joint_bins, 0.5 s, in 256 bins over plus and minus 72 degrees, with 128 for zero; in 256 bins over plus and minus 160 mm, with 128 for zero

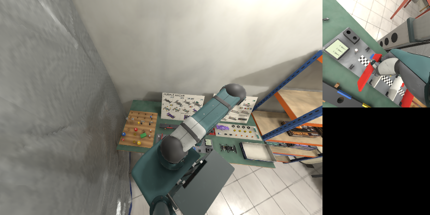R joints 93 64 123 -2 134, 54 -329 115, 41 -37 -83, -54 64 -55, 0, tips 41 67 109, 20 47 120, 4 48 120. Torso joints 910. Base. Camera -5 125 1053, 45 -38 -81, -65 -76 0

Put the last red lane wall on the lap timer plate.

138 137 116 131 128 0 128 128 128 128 128 128 128 128 128 128 128 128 128
